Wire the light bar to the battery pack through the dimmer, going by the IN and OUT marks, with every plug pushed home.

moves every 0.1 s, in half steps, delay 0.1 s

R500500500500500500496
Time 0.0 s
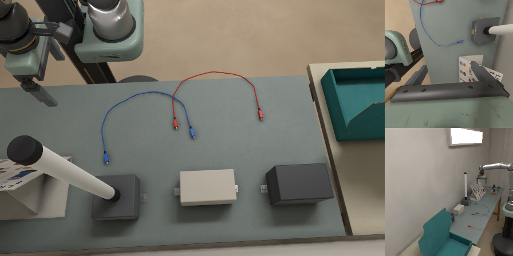C568 R423627333500600500504500400110e424564423

R503506500498508499500
R504516498497522498492
R508528496495538494500
R512540494492552491493
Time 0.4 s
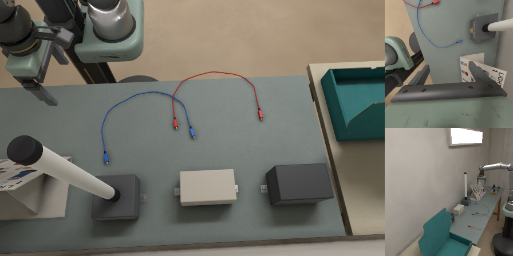C568 R424631332502600497487498401098e424563424

R514546495490560490500
R512546494490564490492
R509546494490564490500
R512548494490564490492
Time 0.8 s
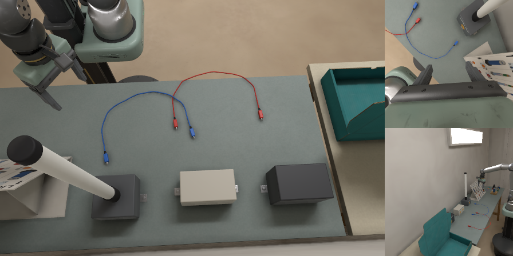C568 R427642331506599488442494419083e425563426

R512546494490562490500
R510546493490562490492
R509546494490564490500
R509546494490564490495
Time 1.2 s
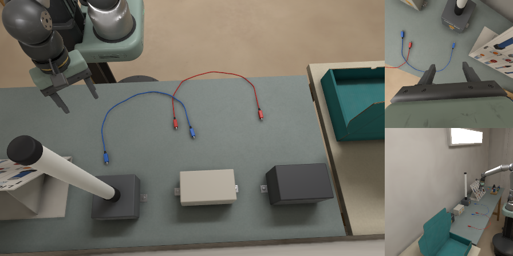C568 R429652330505597477410494456067e425563428

R509542494490558490500
R506534495492546491500
R505524496495534494500
R503516500498522496500
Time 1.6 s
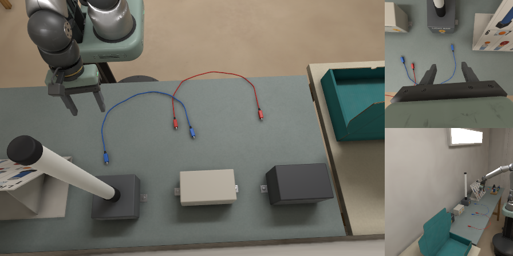C568 R431660328502595470400499491062e426563427

R503508500498512499500
R500504500498506499497
R500502500
R500500500500502500500
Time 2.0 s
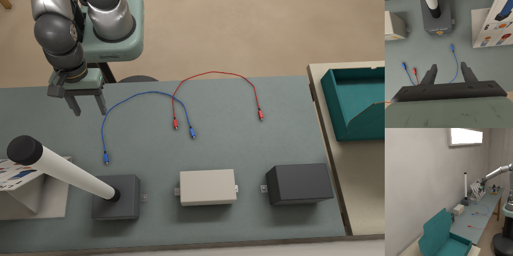C568 R431661328501595469400500497059e426563427

hold
hold
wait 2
R498518493500496500497
R495540486498494499490
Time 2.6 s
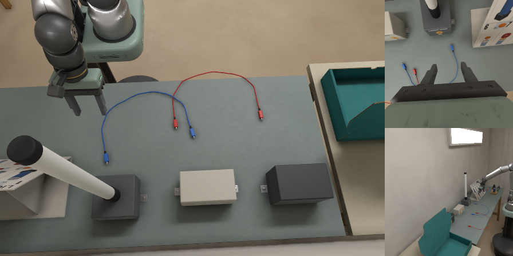C568 R431663328501595469400500497056e426563425

R491564478498492499500
R490580477497488500492
R488590473497488500500e484520425
R489590471497488500492
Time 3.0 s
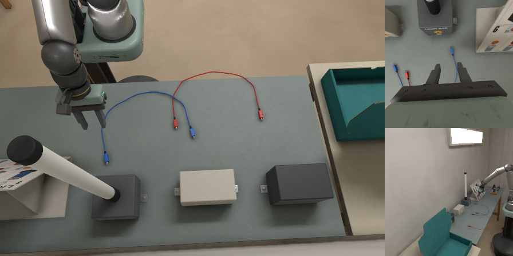C568 R429679323504595468401500489041e424566411

R489588471497488500500
R489584474497488500497
R490566480498490499500
R494548485498492499500
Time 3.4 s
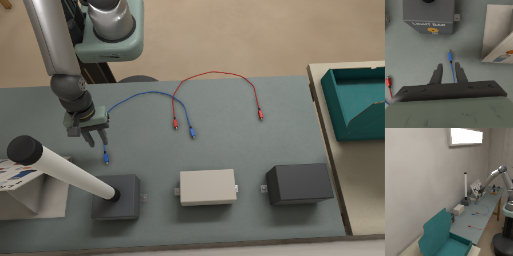C568 R426697317507594467402500480030e419573395

R496530489
R498518493500498500500
R500512497
R500508497500500500497
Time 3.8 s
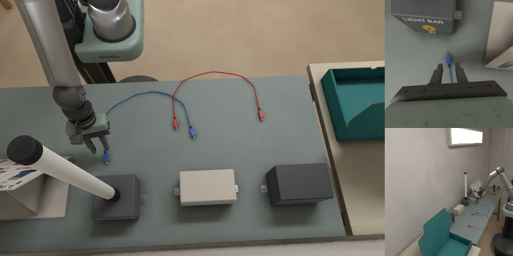C568 R426703315508594467402500478030e417576390

hold
hold
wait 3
R502514497500496500500
R503528492499492502500
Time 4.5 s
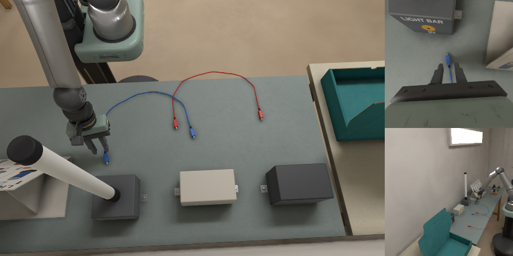C568 R426703315508594467403500478027e417577389

R503534490500492500500
R503532490
R502526491500498500500
R503520492
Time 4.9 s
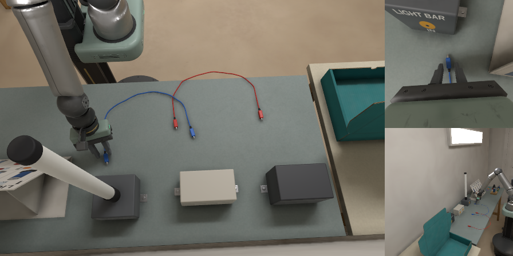C568 R426711313509594468404500473027e415581383

R501512496
R501508498
hold
hold
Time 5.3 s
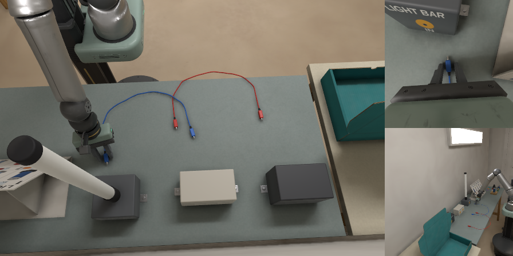C568 R427713312509594467404500473027e415582381

R500500500500500500473
hold
hold
hold
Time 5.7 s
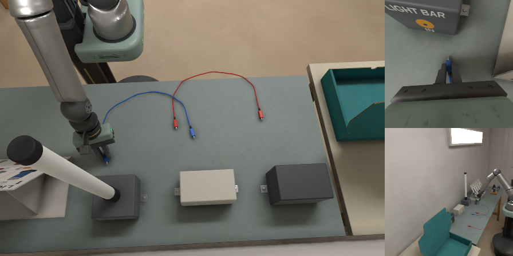C568 R427713312509594467404500473011e415582381

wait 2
R507482498500506500500
R516466492500512500500
R533466480500518500500
R547474468500524500500
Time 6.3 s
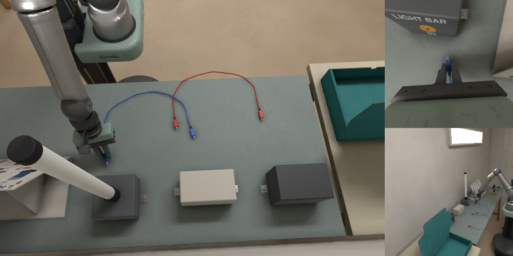C568 R429708311507594467402500479011e422580384

R548482466499522502500
R541490473499516502500
R527496481500510500500
R517498488500506500500
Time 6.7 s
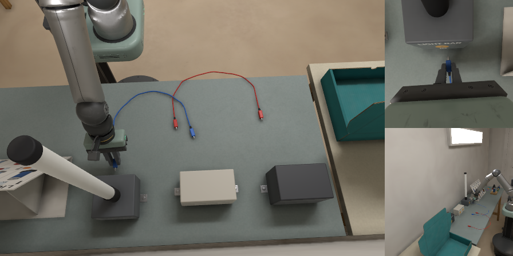C568 R439705304502594466400500493011e435581383

R509498492
R505500496500502500500
hold
hold
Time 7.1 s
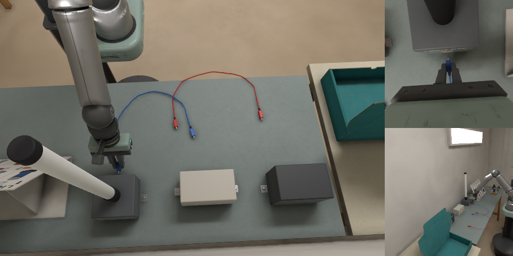C568 R441705303501594466400500496011e437582383

hold
R501500496
R500500493
R499500492
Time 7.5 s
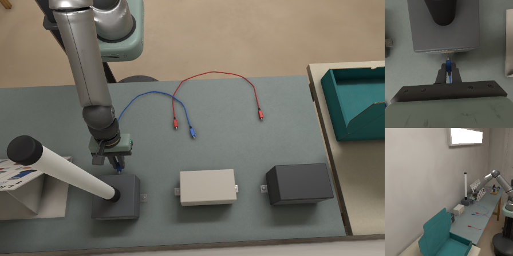C568 R441705302501594466400500496011e437582382

R499500492
R501500488
R501500488
R501500488
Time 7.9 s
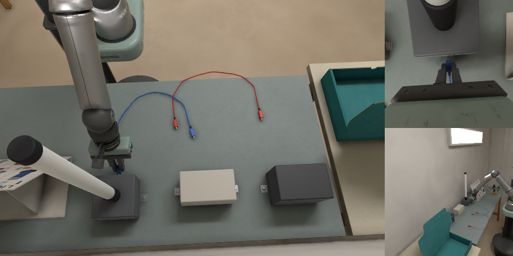C568 R441705300501594466400500496011e437583381

R501500486
R501502483
R500502480
R501502476
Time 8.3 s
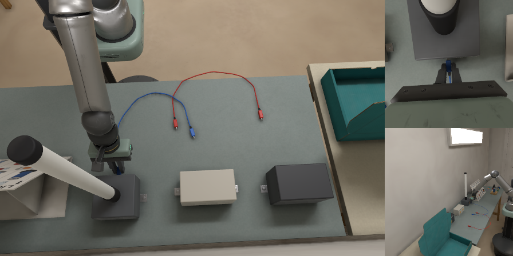C568 R441705299501595467400500496011e437584380

R502502471
hold
R501502478
hold
hold
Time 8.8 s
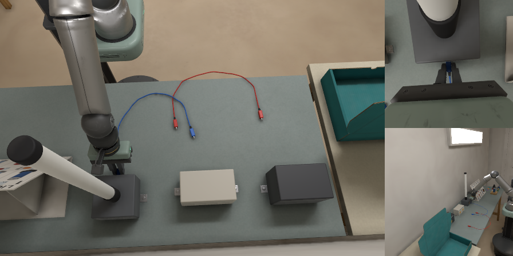C568 R441705298501595468400500496011e438584379

R500502487
R499502494
R500502500
R500502503
hold
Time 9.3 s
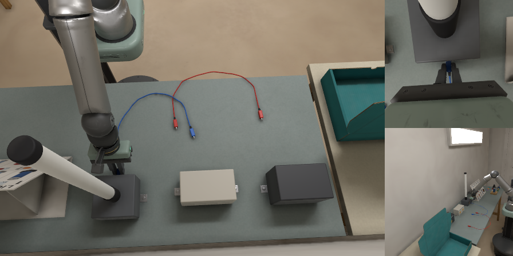C568 R441705297501594466400500496011e437584380

hold
R499502504500500500515
hold
hold
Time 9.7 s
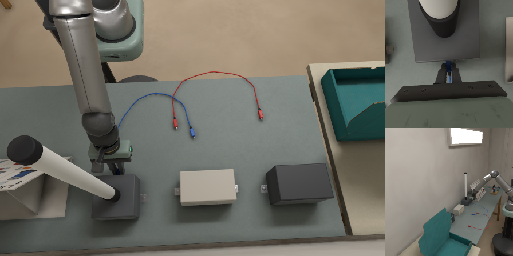C568 R441705298501594465400500496026e437584380

hold
R500488503
R499470512
R499460524
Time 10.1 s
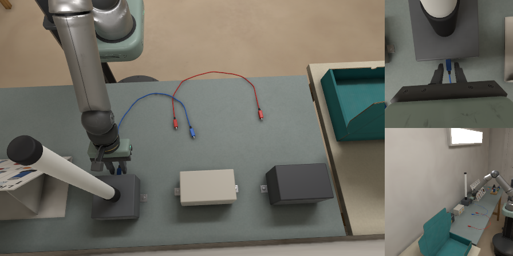C568 R441702299501594465400500496026e437582383

R498458532
R498464532
R499478524
R501490516
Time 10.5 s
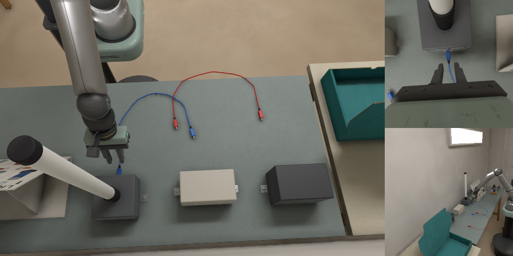C568 R441694306501594465400500496026e436576391

R500496510
hold
R499498502
hold
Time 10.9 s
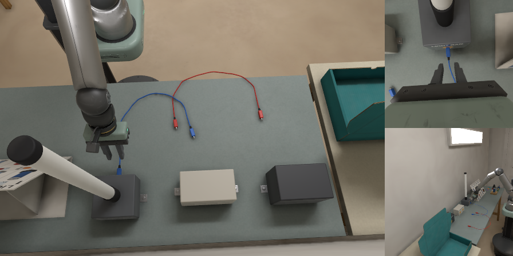C568 R441694307501594465400500496026e436575392

R500500500
hold
B503500500
B512500500
B526500500
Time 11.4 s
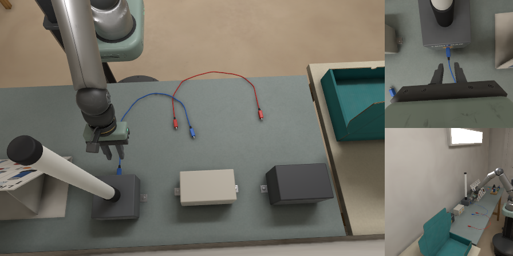C568 R442694307501594465400500496026e438575392

B539500500
B549500500
B556500501
B560500501
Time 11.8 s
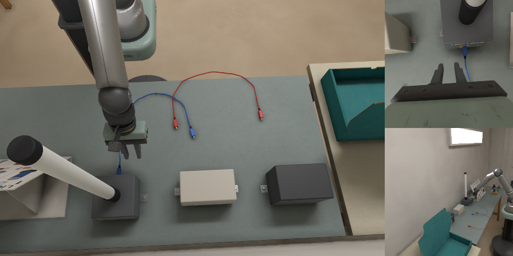C568 R460694308501594465400500496026e459575393

B560500500
B557500500
B552500500
B544500500
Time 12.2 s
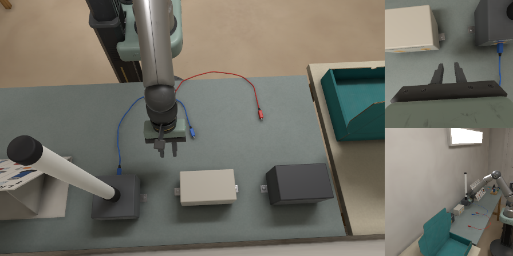C568 R487694309501594465400500496026e485575394

B533500500
B521500501
hold
hold
